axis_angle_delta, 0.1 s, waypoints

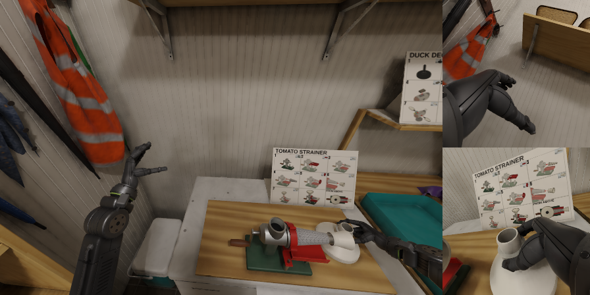R 480 -456 89, 15 82 -55, 98 -18 -1, 51, tips 13 7 105, 20 70 106, 6 72 105, -9 34 53, -18 33 48. L 508 242 401, 77 -63 0, -53 -64 -55, 81, tips 13 10 103, 18 -89 104, 3 -90 105, -11 -90 102, -24 -88 86. Base. Camera 141 5 684, 84 6 -54, 7 -100 0

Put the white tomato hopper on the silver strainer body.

right position: 0.0 0.0 0.8; rotation: -0.49 0.15 0.86 0.7; gripper: 3.5; thumb: 0.2 2.3 -0.3; index: 0.0 -1.2 -0.2; middle: -0.1 -1.3 -0.2; ring: 0.0 0.0 -0.3; little: 0.0 0.0 -0.3
left position: 0.0 0.0 0.0; rotation: 0.71 0.69 0.17 0.3; thumb: 0.0 0.0 0.0
base: 0.0 0.1 0.0
